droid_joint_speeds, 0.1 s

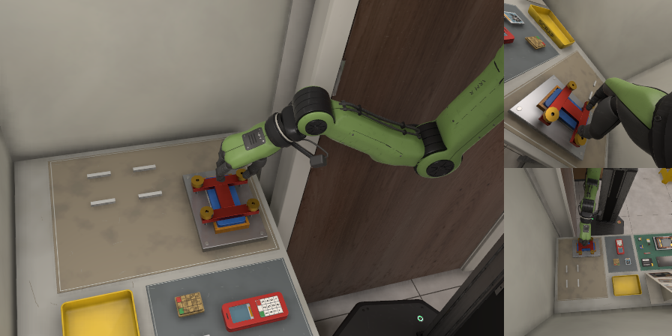R joints 10 5 107 -75 -16, 547 -204 906, 11 -24 -96, 98 21 6, 22, tips 15 21 125, 15 72 126, 6 43 74, -10 40 66. Torso joints 773. Base. Camera 670 477 1706, -15 -65 -74, -99 10 11

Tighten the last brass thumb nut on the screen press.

[-0.17, 0.06, 0.16, 0.08, -0.66, 0.77, 0.000, 0.000, 0.000, 0.000, 0.000, 0.000, 0.000, 0.000, 0.000, 0.000, 0.000, 0.000, 0.000, 0.000, 0.000, 0.00]
